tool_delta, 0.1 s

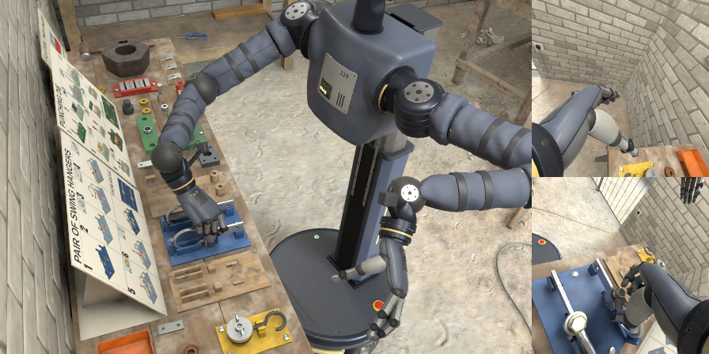R -115 966 818, -1 100 1, 80 1 -60, 14, tips 17 27 106, 17 68 108, 6 44 73, -10 40 63, -21 39 59. L 182 778 488, -73 61 -31, -49 -15 86, 96, tips 15 12 123, 21 -106 124, 4 -106 125, -13 -107 122, -28 -104 102. Base. Camera 1025, 2 69 72, 100 -3 0

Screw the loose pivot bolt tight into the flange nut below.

R501501499500500445499t500500500i500500500m499499501r500500502l501500501 L500500500500500500500 B500500500
